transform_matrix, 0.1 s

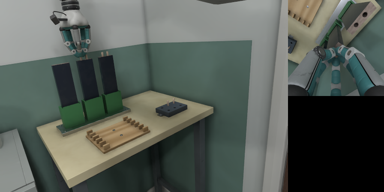R 686 -286 282, 0 0 -100, 76 -65 0, 2, tips 0 -8 146, 8 -3 147, 5 8 147, -5 7 147, -8 -2 147. Base. Camera 86 246 337, 51 -80 -31, -86 -50 -10
matrix: 0.649 0.761 0.003 0.686 0.761 -0.649 0.000 -0.286 0.002 0.002 -1.000 0.282; gripper: 0.002; thumb: 0.000 -0.008 0.146; index: 0.008 -0.003 0.147; middle: 0.005 0.008 0.147; ring: -0.005 0.007 0.147; little: -0.008 -0.002 0.147
base: 0.000 0.000 0.000

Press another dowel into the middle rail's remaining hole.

matrix: 0.649 0.761 -0.001 0.684 0.761 -0.649 0.003 -0.285 0.001 -0.003 -1.000 0.264; gripper: 0.054; thumb: 0.000 0.027 0.114; index: -0.039 0.012 0.089; middle: -0.022 -0.032 0.087; ring: 0.024 -0.033 0.087; little: 0.037 0.014 0.089
